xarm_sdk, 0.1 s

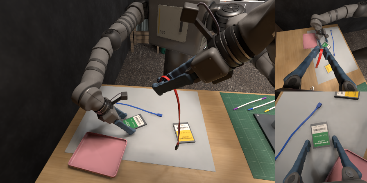R 554 76 20, -45 21 -87, 42 91 0, 84. L 572 254 334, 12 -68 -72, -99 -17 -1, 13. Camera 834 414 573, -56 -52 -65, -65 76 -4
right.set_servo_cartesian([554.0, 76.5, 19.6, -179.9, -30.0, 155.2])
right.set_gripper_position(575)
left.set_servo_cartesian([572.3, 254.0, 334.2, -179.5, -43.9, -80.5])
left.set_gripper_position(92)

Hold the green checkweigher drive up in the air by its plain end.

right.set_servo_cartesian([554.1, 76.8, 19.7, -179.9, -30.0, 155.2])
right.set_gripper_position(301)
left.set_gripper_position(0)
